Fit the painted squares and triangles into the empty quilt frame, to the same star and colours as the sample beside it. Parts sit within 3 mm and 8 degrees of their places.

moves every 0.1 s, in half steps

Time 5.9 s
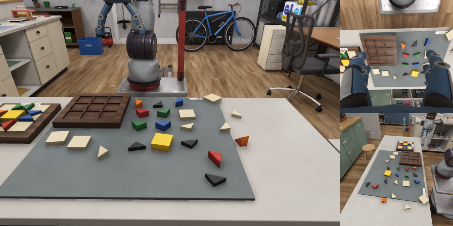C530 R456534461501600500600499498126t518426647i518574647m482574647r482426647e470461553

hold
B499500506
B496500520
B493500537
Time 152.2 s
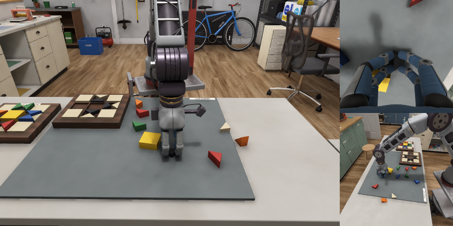C530 R500602380501600499508499400007t518489646i518511646m482510646r482488646e492488460

R500488500
R500474500
R497460501
R494454503502502501500
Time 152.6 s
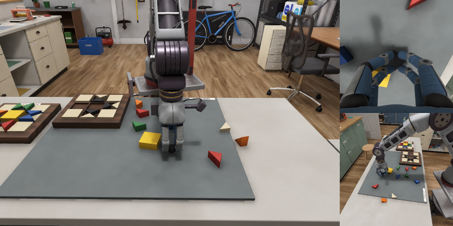C530 R500597380501600499508499400007t518489646i518511646m482510646r482488646e492486462

R480458516502512501500
R459468533500524500500
R434482550500540500500
R415494563503550499500
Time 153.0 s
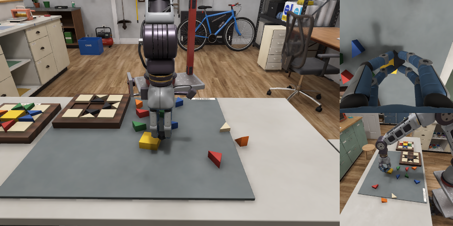C530 R491590387501600499490499400007t518489646i518511646m482510646r482488646e488480469

R407500570504554500500
R406500572504556502500
R405500573502556501500
R403500573502556501500
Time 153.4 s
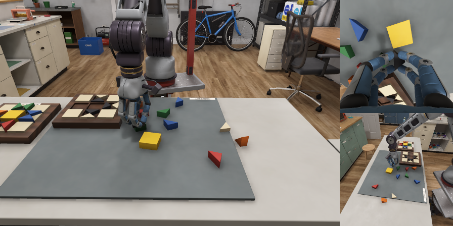C530 R470590402501600501451501413007t518489646i518511646m482510646r482488646e479474479

R405500573504556502500
R406500572504556502500
R405500573503556504500
R405500573503556504500
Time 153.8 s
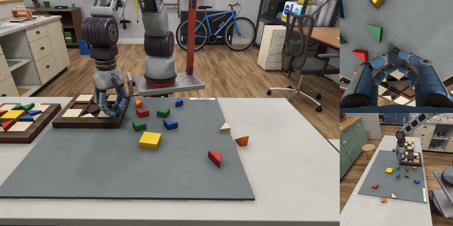C530 R449590418501600503419502442007t518489646i518511646m482510646r482488646e471470487

R404498571503556504500
R404500571504556502500
R410500569504552502500
R417502564504548505500
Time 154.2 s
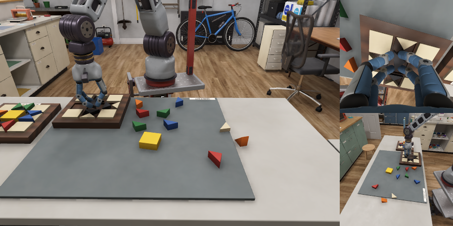C530 R428590433501600504402502480007t518489646i518511646m482510646r482488646e463468495

R435506549503538504500
R454508534501528503500
R475508521502516501500
R491506509502506501500
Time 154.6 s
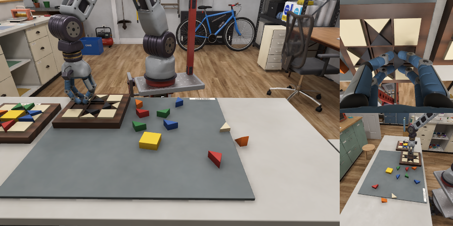C530 R417591441501600505400501502007t518489646i518511646m482510646r482488646e458468497

hold
hold
R500500500
hold
hold
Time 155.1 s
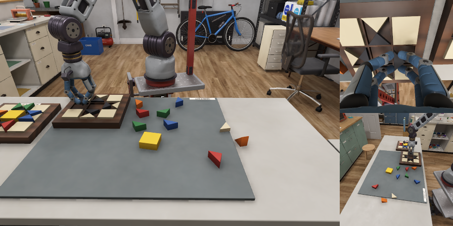C530 R417592442501600505400501502007t518489646i518511646m482510646r482488646e458468497

R500512500
R499522502
R497520501
R498512499
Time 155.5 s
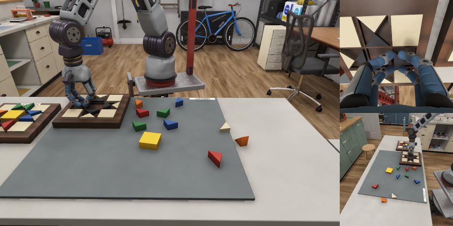C530 R417595442501600505400501502007t518489646i518511646m482510646r482488646e457469495

R501508498497500501500
R501506498
R502504501493500501500
R504504502490500501500
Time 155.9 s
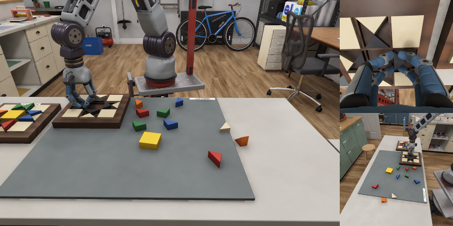C530 R417597442500600501400500502007t518489646i518511646m482510646r482488646e457469495

hold
R502500501t500506497i500492497m500492497r500509497
R502500501498500499500t500502499i500497499m500497499r500503499
Rt500499500i500501500m500501500r500499500
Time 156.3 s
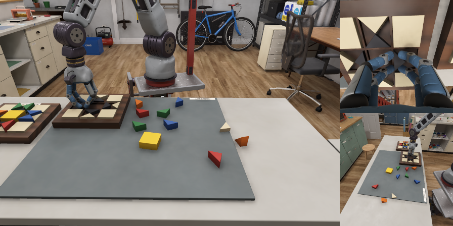C530 R417597442500600499400500502008t518488646i518512646m482511646r482488646e457468497

hold
Rt500499500i500501500r500499500
Rt500499500m500501500r500499500
Rt500497500i500503500m500503500r500497500
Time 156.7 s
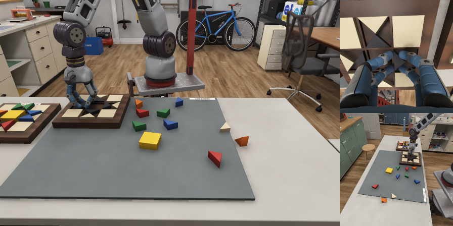C530 R417597442500600499400500502011t518486646i518514646m482513647r482486646e457468497

Rt500497500i500504500m500504500r500497500
Rr500497500
Rt500498500m500503500
hold
Rm500502500r500499500
hold
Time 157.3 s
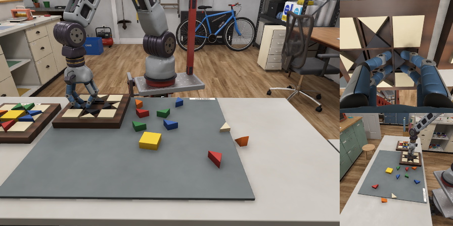C530 R417597442500600499400500502019t518482646i518517646m482517647r482483646e457468497

hold
R500490500
R505482498
R526476494500502500500
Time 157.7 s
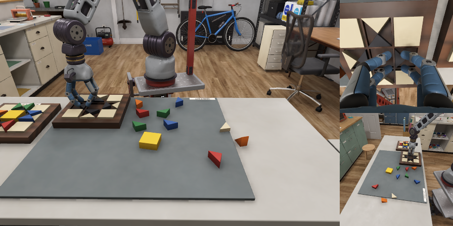C530 R419594441500600499400500503019t518482646i518517646m482518647r482482646e458468498

R551476487500506500500
R581482481500510500500
R605492475500514500500
R617498470500514500500
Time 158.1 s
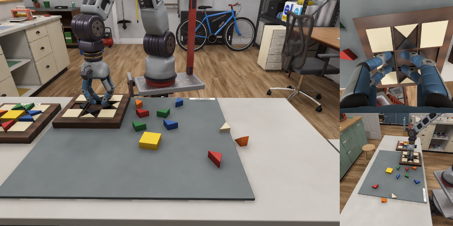C530 R438591437499600499401500511019t518482646i518517646m482518647r482482646e467465500

R618500469501514498500
R618500471501514498500
R618500471498516499500
R617500470498516499500
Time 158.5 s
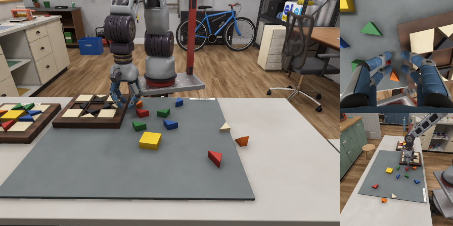C530 R464591431499600499402500522019t518482646i518517646m482518647r482482646e477464499

R617500470499514497500
R619502469501514498500
R619502469501516498500
R618500469499516497500
